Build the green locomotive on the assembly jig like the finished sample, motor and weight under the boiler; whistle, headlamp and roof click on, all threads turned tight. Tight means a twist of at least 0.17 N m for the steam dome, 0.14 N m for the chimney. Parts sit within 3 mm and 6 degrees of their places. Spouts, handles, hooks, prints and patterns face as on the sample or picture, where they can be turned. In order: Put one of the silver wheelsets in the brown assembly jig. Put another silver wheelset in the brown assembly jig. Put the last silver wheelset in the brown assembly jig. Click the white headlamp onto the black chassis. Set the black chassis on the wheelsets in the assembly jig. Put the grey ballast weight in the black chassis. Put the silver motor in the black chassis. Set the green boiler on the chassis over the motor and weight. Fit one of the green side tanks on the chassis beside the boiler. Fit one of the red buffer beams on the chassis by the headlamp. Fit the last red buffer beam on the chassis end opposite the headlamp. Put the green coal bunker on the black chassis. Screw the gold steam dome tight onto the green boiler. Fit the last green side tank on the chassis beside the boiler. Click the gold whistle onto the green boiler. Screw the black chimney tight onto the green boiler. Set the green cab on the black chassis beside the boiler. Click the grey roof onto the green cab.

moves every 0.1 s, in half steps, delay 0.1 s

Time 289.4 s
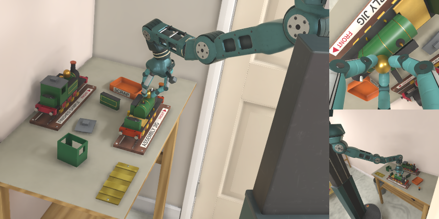C532 R514720635473596508408472526020t500480652i514508652m484509652e557647588

R497498497498616501500
R497500497500616500500
R497500497500616500500
R496500498500616500500
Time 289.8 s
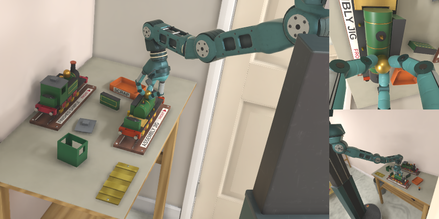C532 R514720635485596524448472581020t500480652i514508652m484509652e557646588

R497500500498616501500
R496500501498616501500
R496500501501616502500
R496500501501616502500
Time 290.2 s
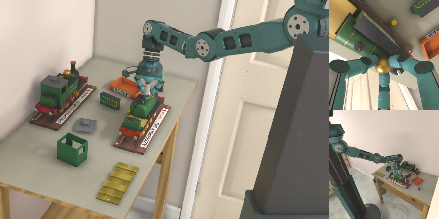C532 R514720635508596526524473593020t500480652i514508652m484509652e557646588

R496500501501616502500
R497500503500616500500
R498500504500616500500i487494493m513493493
R498500504500616500500i487494493
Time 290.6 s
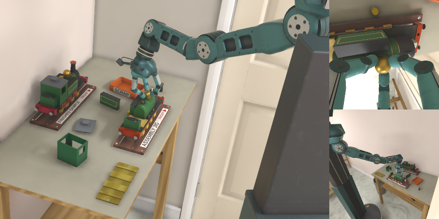C532 R513720635525596513585472545020t500480652i514508652m484509652e558647588

R498500504501616502500i487494493
R498500504501614502500i487494493
R500500503503594500500i487494493
R500500503502568499500i487494493
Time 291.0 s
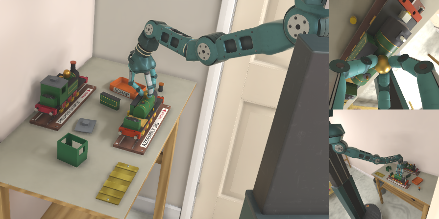C532 R513720635526596491591473469020t500480652i514508652m484509652e559648587

R498500501500538500500i487494493
Ri487494493
Rt500510496i488495494m511494494
Rt500511495i487494493m513493493
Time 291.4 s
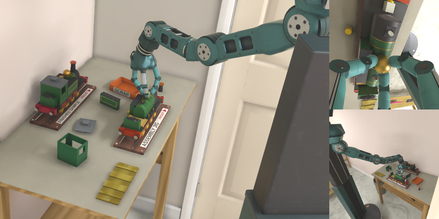C532 R513720635523596485581473449020t500480652i514508652m484509652e558648587

Rt500508497i490496496m509495496
Rt500503498i496498498m504498498
R499500498500496500500t500499500i501500500m499500500
R499500498500482500500t500499500
R499500498500464500500t500499500i501501500m499501500
R500500497500434500500t500498500i501501500m498501500
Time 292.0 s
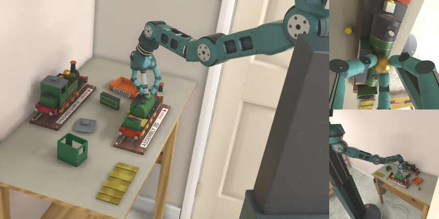C532 R513720635525596488587473460025t500478652i517510653m482510652e558649587

R501498494499404498500t500495500i504502500m496502500
R501500494499388498500t500494500i507504500m495503500
R500498497500384500500
R503500497500382500500t500499500
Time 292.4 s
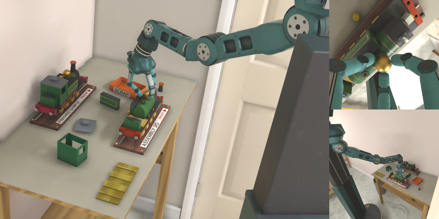C532 R513719635528596505594472519035t500472653i521512652m478512652e558648588

R503500497500382500500t500501500
R503500497500384500500
R503500497498384501500
R504500499499384498500
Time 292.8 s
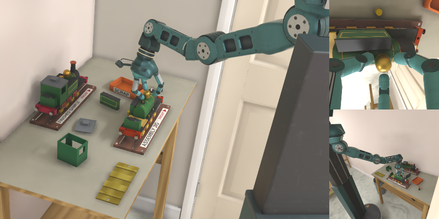C532 R513719635514596524549472582038t500472652i524514653m477513652e558647588

R506498501499384498500m499500500
R504498499500384500500
R503500500500384500500
R503500500500384500500
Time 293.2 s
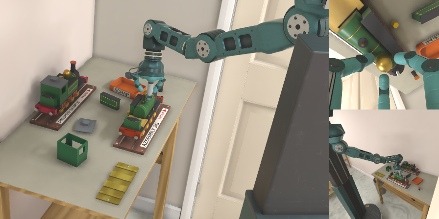C532 R514719635492596527472472592038t500473652i524514653m476514652e558647588

R503498503499382498500
R503500503499384498500
R500500503500384500500
R501500502500384500500
